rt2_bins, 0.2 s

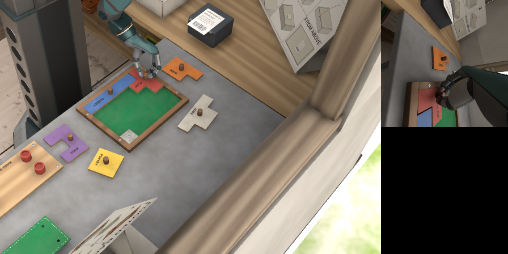R 380 72 38, 33 -32 -89, 69 72 0, 10, tips 14 35 124, 24 58 126, 6 61 125. Base. Camera 1255 -688 1311, -39 45 -80, 69 72 7

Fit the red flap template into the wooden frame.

0 128 128 128 128 128 128 217 129 124 128 128 132 128 128 132 128 128 128 128
